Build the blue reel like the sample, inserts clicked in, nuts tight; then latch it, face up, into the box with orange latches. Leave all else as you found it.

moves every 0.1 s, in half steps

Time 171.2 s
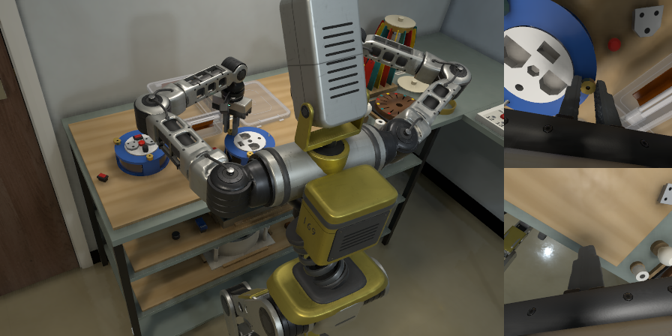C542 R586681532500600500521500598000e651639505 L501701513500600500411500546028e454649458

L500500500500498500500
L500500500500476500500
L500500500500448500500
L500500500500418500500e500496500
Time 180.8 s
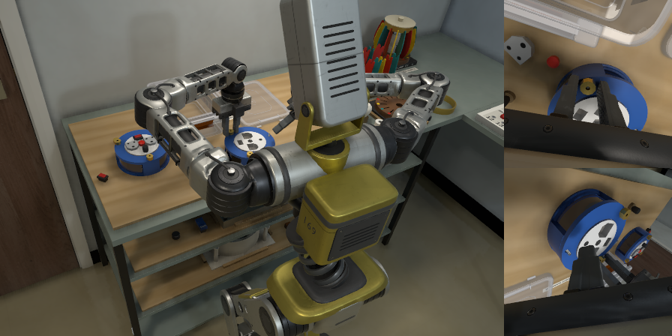C542 R533694506432571485465449421000e644650512 L501702513500600500575500566026e455644458

R468532492506492505500 L500498500500390500500
R484522497 L501500498500404500500e500492497
R494516501 L500500500500422500500
R502512501 L500500500500452500500
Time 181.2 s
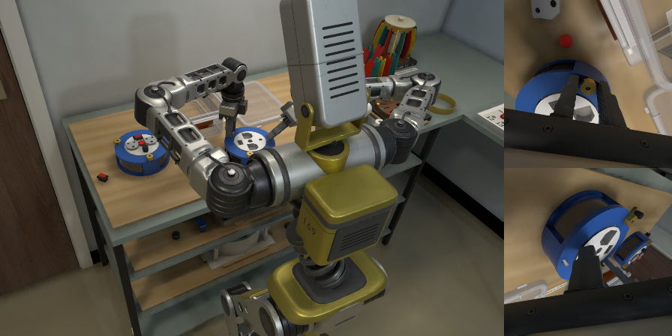C542 R530698506431571484467450420000e640653515 L501702513500600500520500598026e455643458

R502510501
R500512500
R500512500 L500500500500500500500
R500508500
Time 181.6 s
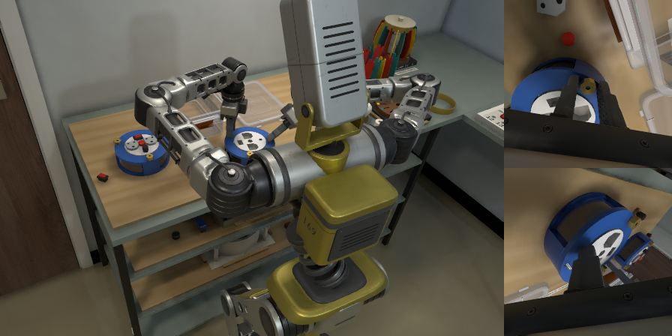C542 R530700506431570484467450420000e640654515 L501701513500600500516500599026e455643458

hold
hold
L500500500500500500474
hold
hold
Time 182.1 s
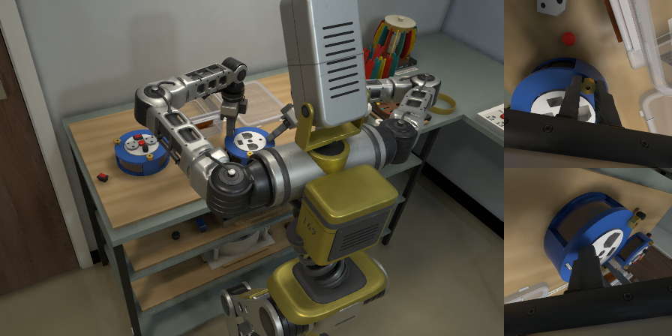C542 R530700506431570484467450420000e640654515 L501701513500600500516500599019e455643458

hold
L500500500500510500500
L500500500500536500500
L500500500500568500500
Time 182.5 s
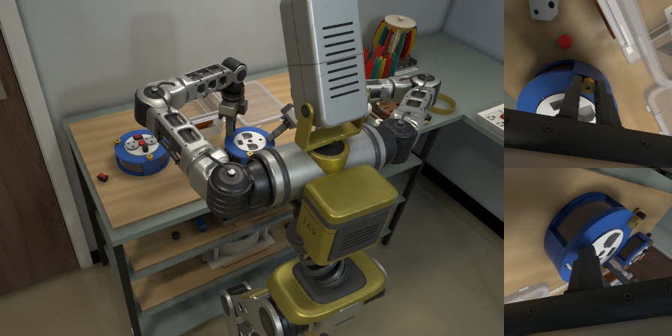C542 R530700506431570484467450420000e640654515 L501701513500600500534500594019e455643458

L500500500500594500500e500500500
L500500500500608500500
L500500500500614500500
L500500500500616500500
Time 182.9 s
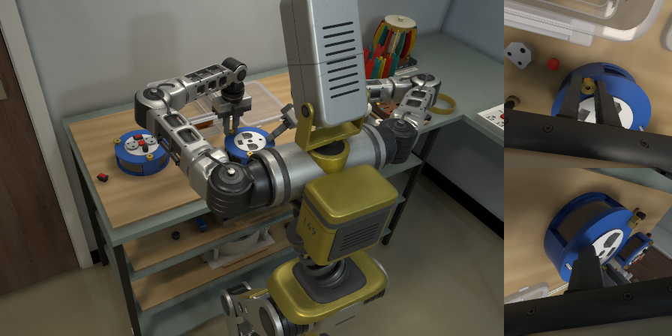C542 R530700506431570484467450420000e640654515 L501702513500600500591500542019e455644458

L500500500500616500500e498502499
L500500500500616500500
L500500500500618500500
L500500500500618500500
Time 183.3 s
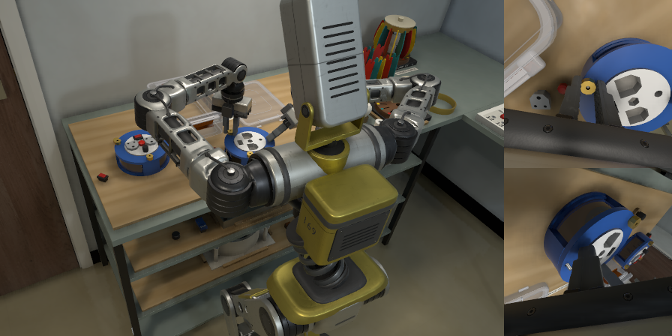C542 R530700506431570484467450420000e640654515 L501702513500600500591500458019e455646458

L500500500500616500500e500502500
L500500500500606500500
L500500500500584500500
L500500500500564500500
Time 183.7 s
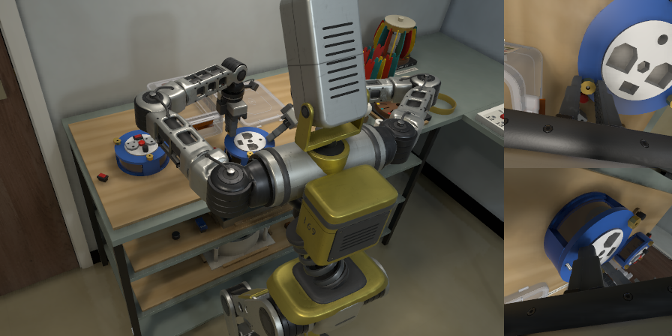C542 R530700506431570484467450420000e640654515 L501702513500600500543500410019e454647458

L500500500500556500500
L500500500500554500500
L500500500500556500500e500496500
L500500500500556500500
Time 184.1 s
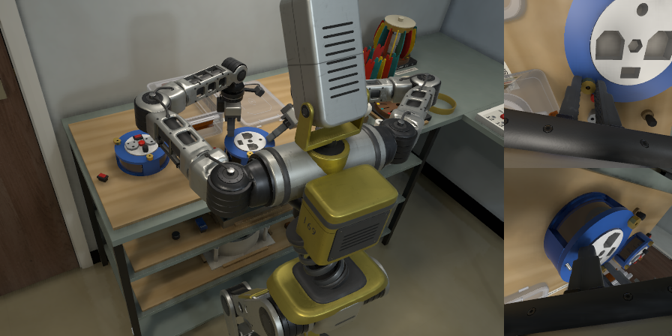C542 R530700506431570484467450420000e640654515 L501702513500600500504500400018e454647458

L502500501500554500500
L500500500500552500500
L500500500500556500500
L500500500500548500500
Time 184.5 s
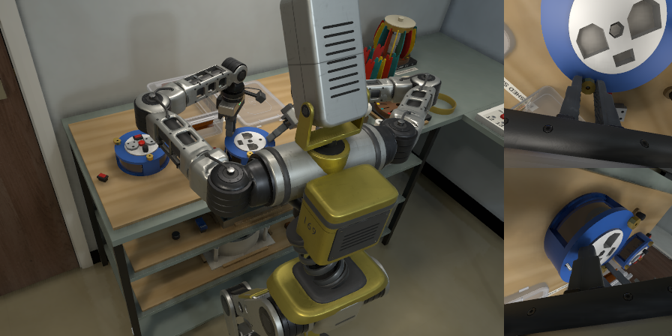C542 R530700505431570484467450420000e640653515 L501702513500600500466500406018e454648458

L500500500500526500500
L500500500500510500500
hold
hold
R499508502 L500500500500530500500
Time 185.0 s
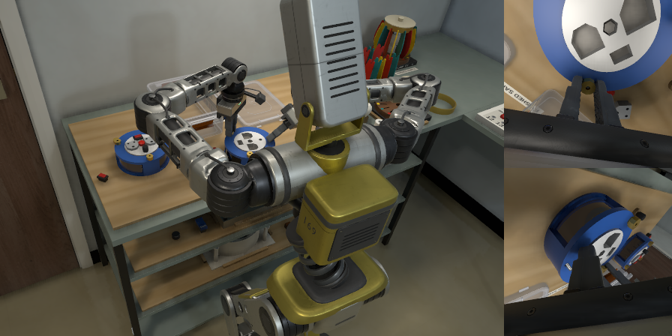C542 R530700505431570484467450420000e640653515 L501702513500600500460500408018e454648458

L500500500500556500500
R499510502 L500500500500566500500e502496501
L499500502500566500500
L499500502500566500500
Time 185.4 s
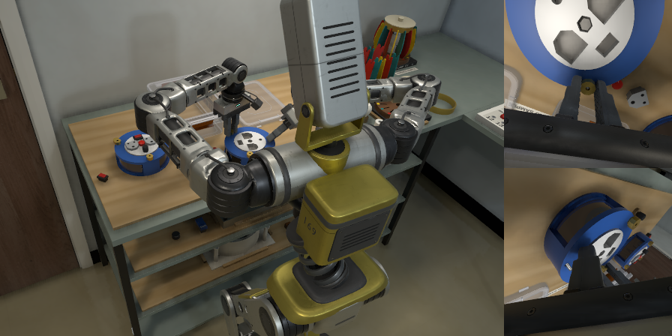C542 R530700505430570484467450420000e640654515 L501701513500600500426500433019e454648458

L499500502500564500500
L499500502500564500500
L499500502500560500500
L500500500500540500500
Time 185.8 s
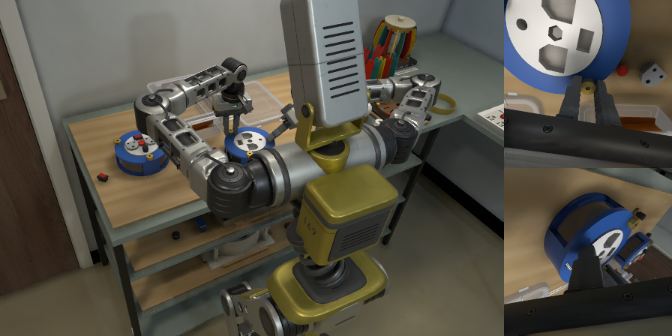C542 R530700506430570484467450420000e640654515 L501701513500600500404500472019e454649458

hold
hold
L500500500498502499511
hold
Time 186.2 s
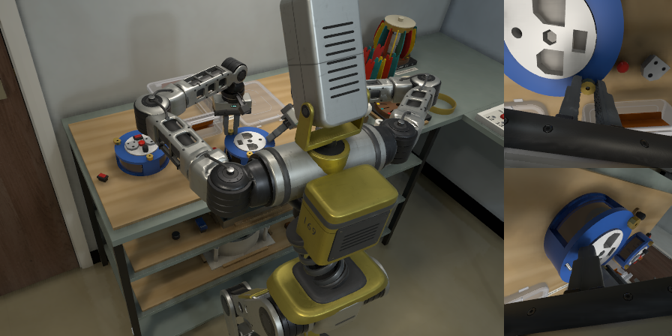C542 R530700506430570484467450420000e640654515 L501701513500600500402500478029e454649458

L499500502500502500500
hold
R502506501
R509494502
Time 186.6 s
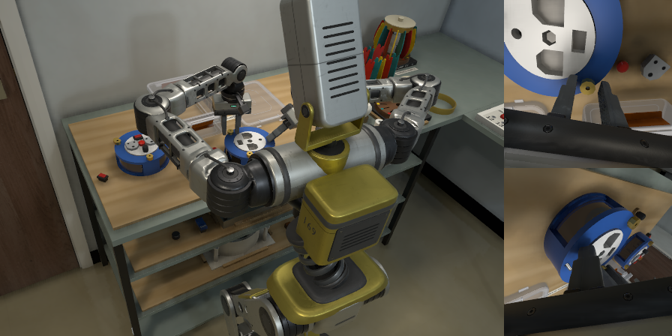C542 R530700506431570484467450420000e640654515 L501701513500600500402500479030e454649458

R517480504
R522468505
R519468505
R510480503
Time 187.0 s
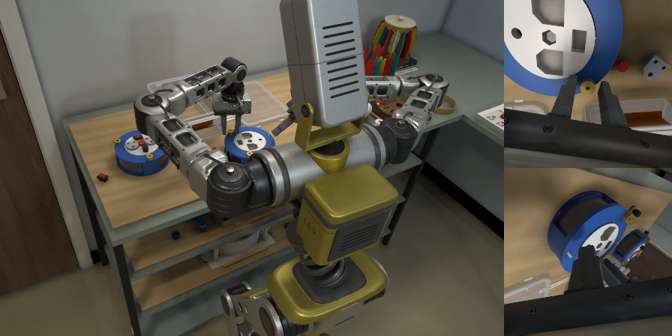C542 R534694507431571484467450420000e644652512 L501701513500600500402500479030e454649458

R503492500
hold
hold
L500486500
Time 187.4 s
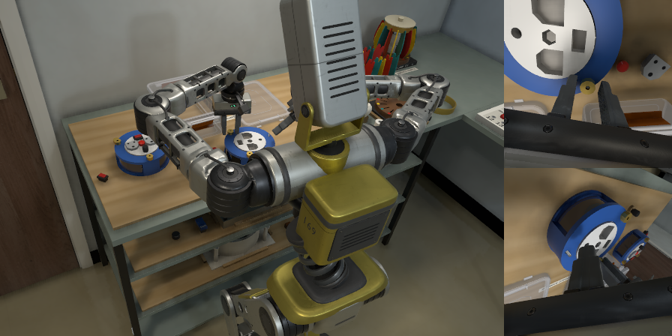C542 R534694507431571484467450420000e644652512 L501701513500600500402500479030e454649458

L500470500e500478497
L502462501
L501466498
L500480500
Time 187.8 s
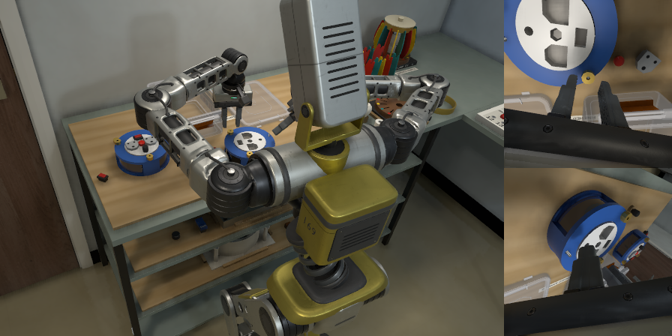C542 R534694507431571484467450420000e644652512 L501694513500600500402500479030e455645458

L500494500
hold
hold
B500500502
B500500508
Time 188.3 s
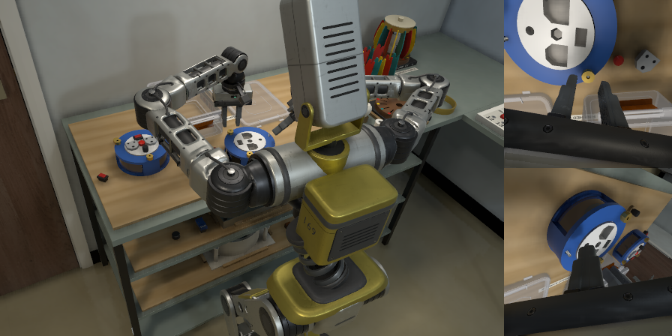C542 R534694507431571484467450420000e644652512 L501694513500600500402500479030e455644458

B500500517
B500500526
L498500499 B500500535
B500500544
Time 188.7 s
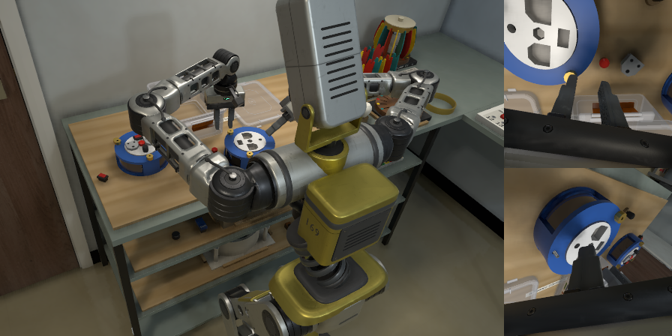C542 R528694505432571479473450418000e637652518 L494694509500600500404500472030e452644450

L498500499 B500500552
R498500499 B500500558
L498500499 B500500564
B500500570
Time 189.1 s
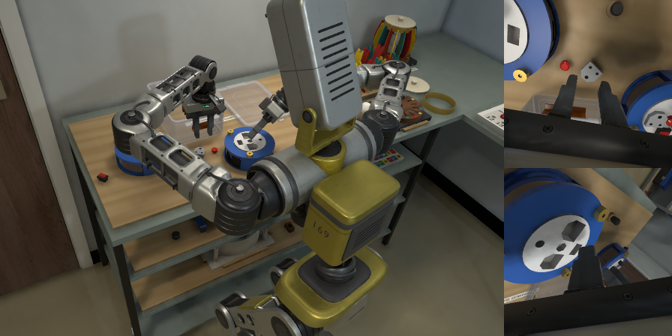C542 R513694498437571468487450415000e618652530 L479694496500600500410500456030e447644432

B500500574
B500500578
B500500581
B500500583
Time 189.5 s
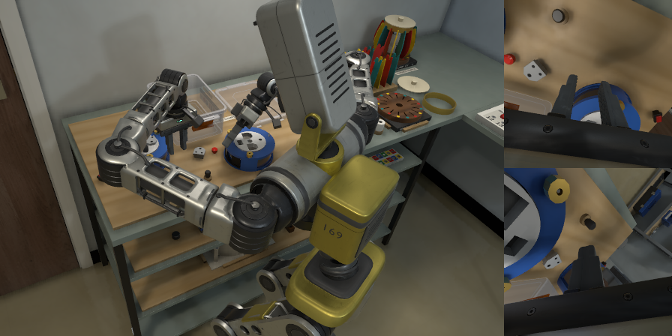C542 R495694486446571454507450414000e590652541 L462694476500600500423500437030e446644406

R498500499 B500500583
B500500582
R500500500 B500500581
B500500579
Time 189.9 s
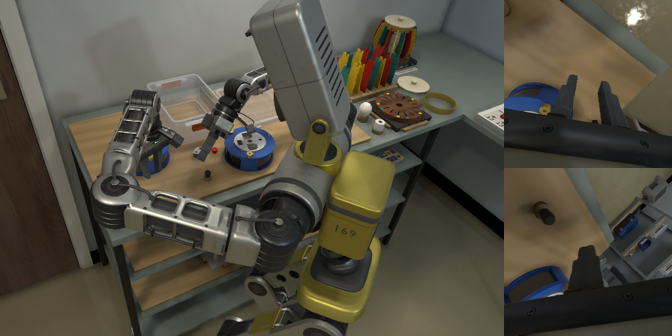C542 R479694468459571443528450418000e558652545 L450694451500600500440500420030e452644379

B500500575
B500500571
L500500500 B500500566
B500500560
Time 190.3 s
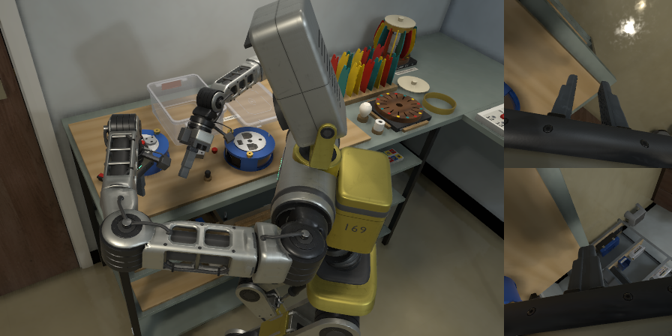C542 R470694450472571435545450426000e530652542 L445694427500600500459500409030e462644357

B500500552
B500500545
R500500503 B500500537
L499500502 B500500528
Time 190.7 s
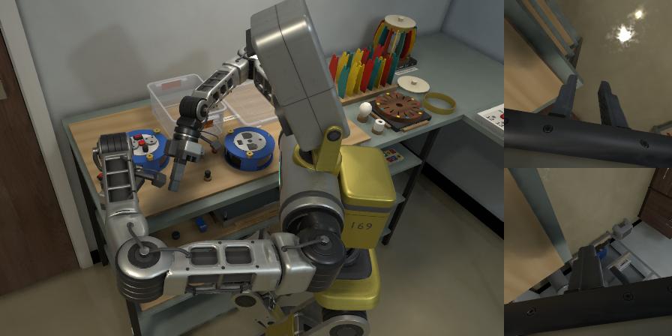C542 R466694437481571432555450433000e513652537 L444694411500600500472500404030e471644344

B500500519
L500500503 B500500510
R502500501
hold
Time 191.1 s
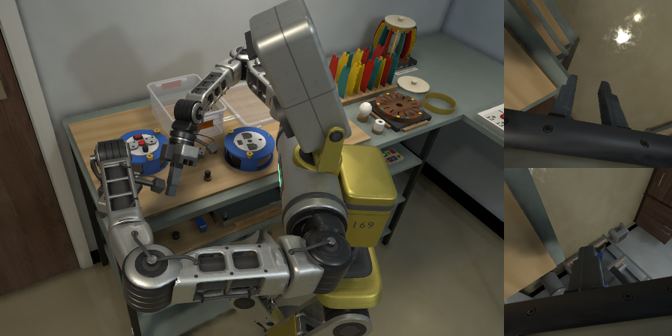C542 R465694434484571431557450435000e508652535 L444694407500600500476500403030e474644341

hold
hold
R500486500500500500531
R496470505501502498500
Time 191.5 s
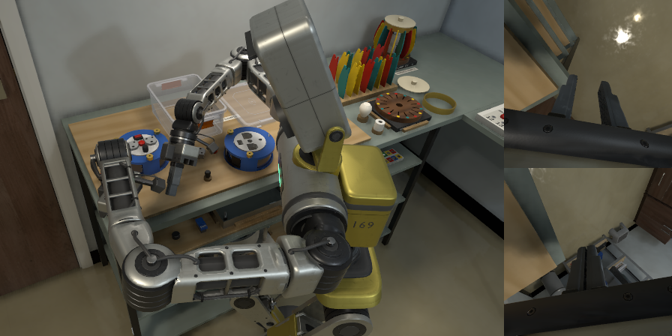C542 R465693434484571431557450435016e509652536 L444694407500600500476500403030e474644341

R482458524506510489500
R464456550509520479500
R446476578516530469500
R432500597521540463500
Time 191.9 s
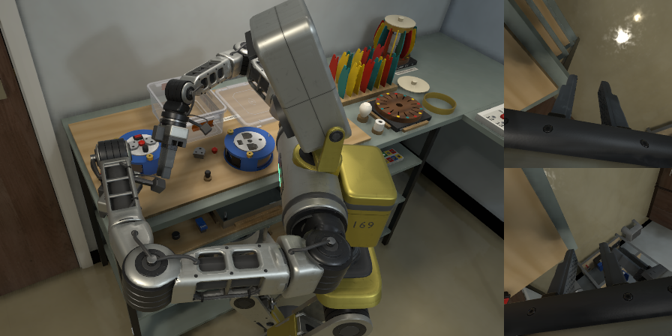C542 R458685444485577439540448425031e509648536 L444694407500600500476500403030e474644341

R428512606522546461500
R426514608522548464500e483482489
R426514608525550466500e477476484
R426514608525552469500
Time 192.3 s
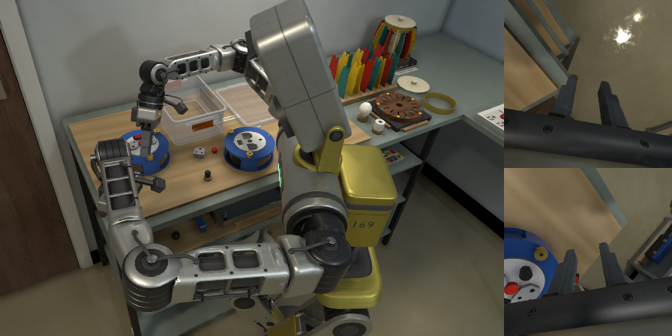C542 R443688467490590457497456410031e506645534 L444694407500600500476500403030e474644341

R426514608526552472500
R425514609528554476500
R424512608529554480500
R425514607530554483500
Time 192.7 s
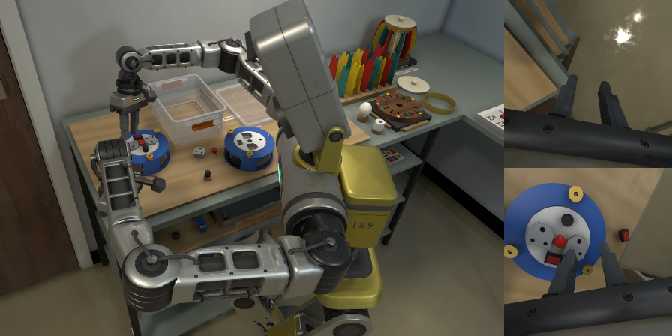C542 R427690490495597477456477413031e497642527 L444694407500600500476500403030e474645341

R430518603528552485500
R435522597527550489500
R449544574524540494500
R465572549517526496500
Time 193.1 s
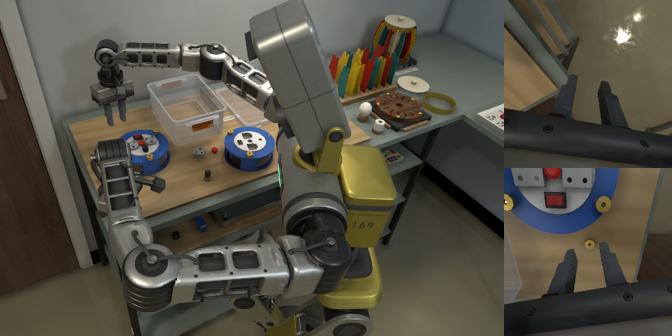C542 R414695509500600496427497432031e486643515 L444694407500600500476500403030e474645341

R480576527508512499500
R491554511504504501500
R499528502
hold
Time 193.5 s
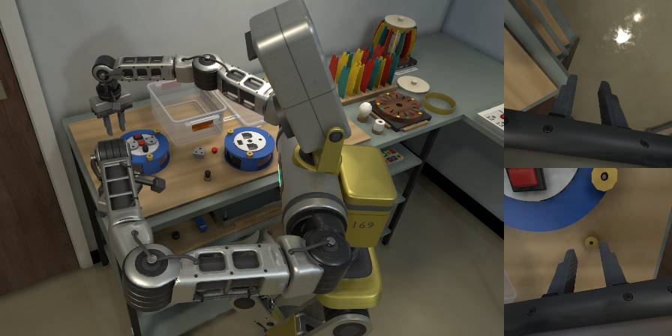C542 R412707513500600500423500436031e483648512 L444694407500600500476500403030e474645341

hold
hold
R498504499500490500500
R497510497500480500500
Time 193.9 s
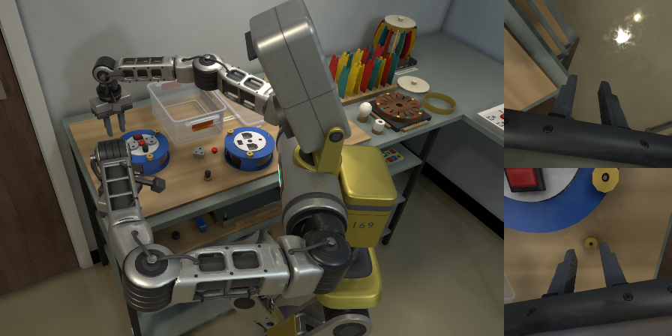C542 R411708513500600500425500434031e483648512 L444694407500600500476500403030e474645341

R495522496500468500500
R495530496500462500500
R497530497500474500500
R498524499500490500500
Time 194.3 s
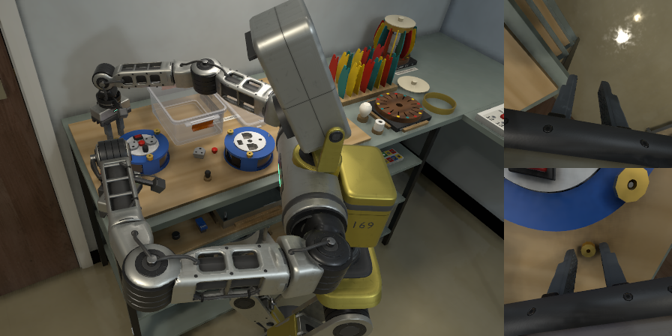C542 R411713512500600500441500419031e482651511 L444694407500600500476500403030e474645341

R500514500
hold
hold
R500500500
R500500500500500500469
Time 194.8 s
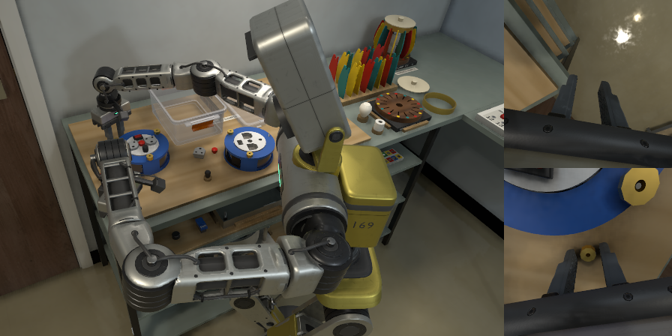C542 R411715512500600500442500419031e482652511 L444694407500600500476500403030e474645341

hold
hold
hold
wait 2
R500484500
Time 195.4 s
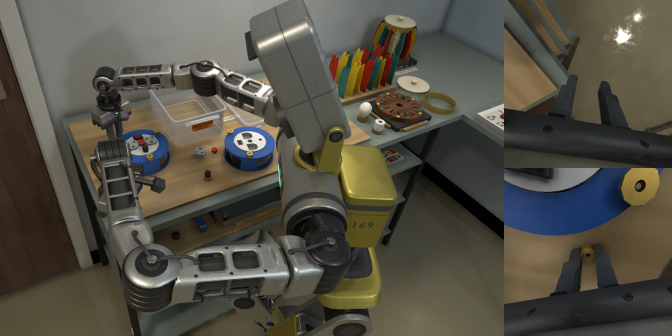C542 R411715512500600500442500419019e482652511 L444694407500600500476500403030e474645341

R500464500
R500430500e503460500
R500404500
R500390497
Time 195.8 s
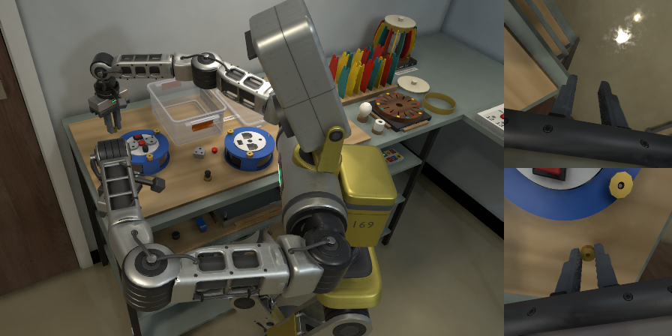C542 R411701512500600500442500419019e483645511 L444694407500600500476500403030e474644341

R501396498
R500420500
R500450500
R500478500
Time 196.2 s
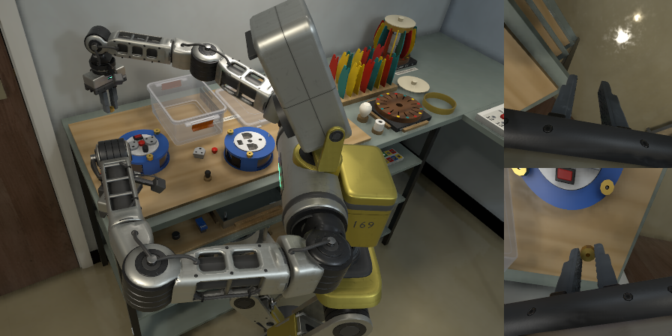C542 R411684512500600500442500419019e482638508 L444694407500600500476500403030e474644341

hold
R500500500
hold
B500500499
B500500493
B500500481
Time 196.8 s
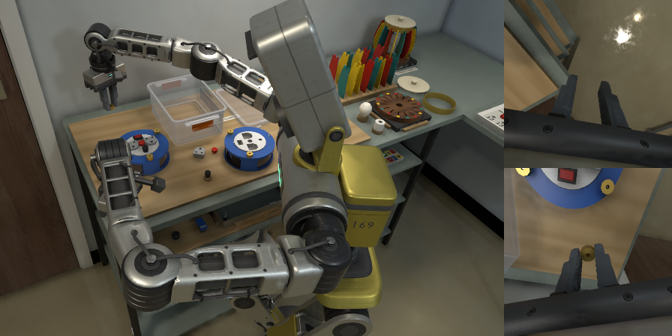C542 R411683513500600500441500419019e483637508 L444694408500600500475500403030e473644342

R500500503 B500500466
R502500504 L500500503 B500500452
B500500442
R503500503 L500500503 B500500434
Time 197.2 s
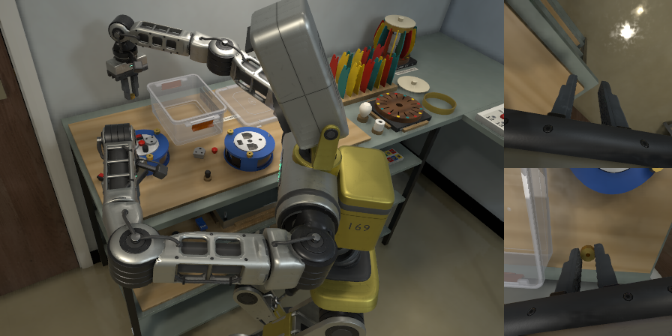C542 R426683532500600500431500428019e496637517 L444694423500600500463500407030e464644354

B500500428
B500500425
B500500426
B500500430
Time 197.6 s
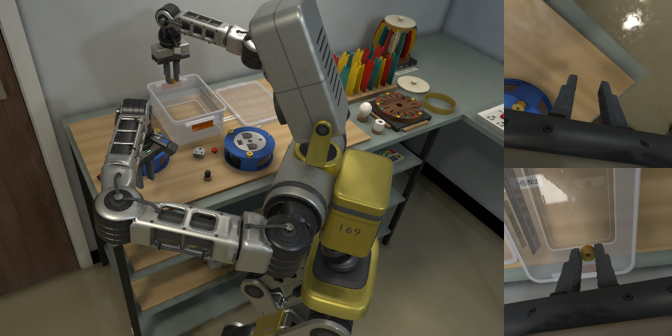C542 R454683558500600500417500444019e520637529 L449694448500600500443500418030e453644376

B500500436
B500500444
B500500455
R498500499 B500500468
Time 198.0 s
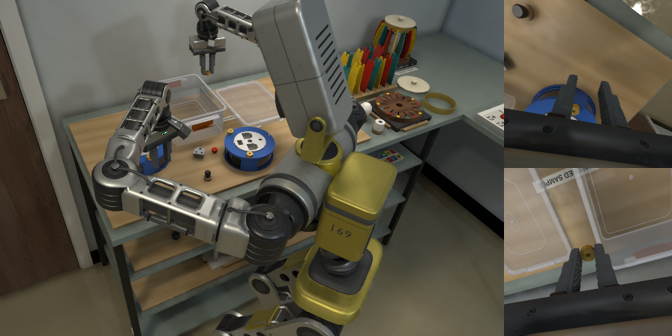C542 R480683573500600500409500459019e540637533 L456694466500600500430500429030e448644394

B500500482
R496500499 L500500497
R496500499
L498500499
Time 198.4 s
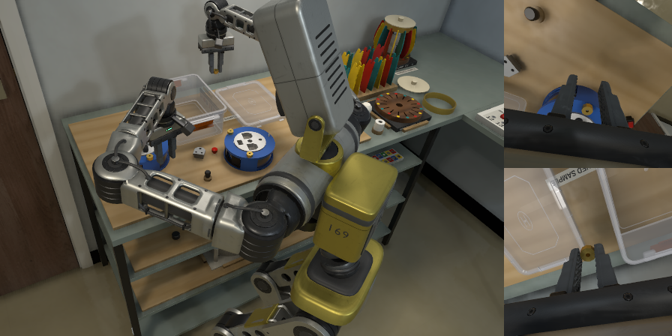C542 R485683575500600500407500462019e543637534 L458694469500600500428500431030e448644397

hold
hold
R510502488500494500500
R521504471500488500500
